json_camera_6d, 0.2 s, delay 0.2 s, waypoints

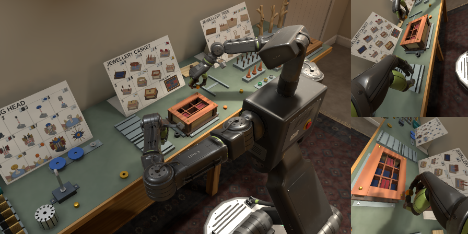R 112 -151 1675, -1 74 67, -93 25 -28, 8, tips 18 30 107, 18 61 108, 6 45 63, -10 43 56, -22 41 51. L -51 97 1392, 2 74 67, -13 66 -74, 13, tips 15 -33 124, 23 -61 125, 6 -61 126, -9 -40 66, -21 -39 59. Base. Camera 1125, -1 -75 -67
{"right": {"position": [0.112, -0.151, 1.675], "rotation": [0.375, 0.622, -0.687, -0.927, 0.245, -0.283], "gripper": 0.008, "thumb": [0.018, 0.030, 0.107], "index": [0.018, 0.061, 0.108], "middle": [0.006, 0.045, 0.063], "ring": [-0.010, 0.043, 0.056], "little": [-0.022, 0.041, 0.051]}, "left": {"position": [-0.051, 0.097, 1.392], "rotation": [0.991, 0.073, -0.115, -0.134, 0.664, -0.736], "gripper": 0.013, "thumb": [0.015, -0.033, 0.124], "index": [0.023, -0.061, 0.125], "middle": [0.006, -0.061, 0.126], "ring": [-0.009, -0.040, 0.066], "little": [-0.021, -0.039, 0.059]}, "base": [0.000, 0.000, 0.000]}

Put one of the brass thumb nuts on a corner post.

{"right": {"position": [0.112, -0.143, 1.683], "rotation": [0.441, 0.601, -0.667, -0.897, 0.291, -0.331], "gripper": 0.000, "thumb": [0.017, 0.032, 0.105], "index": [0.019, 0.054, 0.105], "middle": [0.006, 0.044, 0.063], "ring": [-0.010, 0.042, 0.056], "little": [-0.021, 0.040, 0.052]}, "left": {"position": [-0.052, 0.097, 1.392], "rotation": [0.991, 0.073, -0.115, -0.134, 0.664, -0.736], "gripper": 0.014, "thumb": [0.015, -0.032, 0.124], "index": [0.024, -0.062, 0.126], "middle": [0.006, -0.061, 0.126], "ring": [-0.009, -0.040, 0.066], "little": [-0.021, -0.040, 0.059]}, "base": [0.000, 0.000, 0.000]}
